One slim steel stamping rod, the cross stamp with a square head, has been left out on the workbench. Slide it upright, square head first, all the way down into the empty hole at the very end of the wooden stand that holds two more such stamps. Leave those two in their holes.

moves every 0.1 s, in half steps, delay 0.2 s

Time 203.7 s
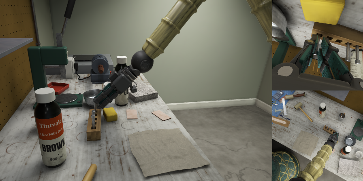C522 R467587432430571489515500401012e585453445

hold
hold
R500502500501500498530
hold
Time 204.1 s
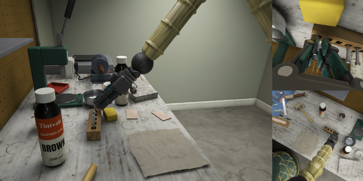C522 R467587432430570489515500401012e584454445

hold
hold
hold
hold
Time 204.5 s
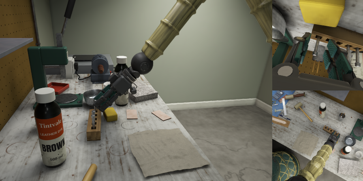C522 R467588432430571490515501401042e584454445

R510488501
R524468502
R540444505
R553428506
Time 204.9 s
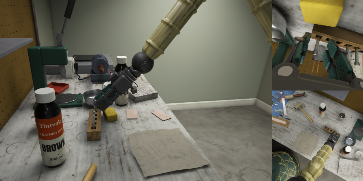C522 R468586433430571490515501401042e585453445

R552424507
R543434505
R526456504
R510482501
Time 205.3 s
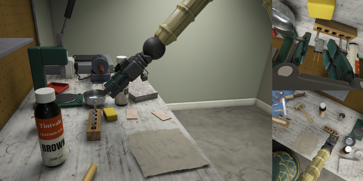C522 R479571434430570490515501401042e602445448

hold
hold
hold
hold
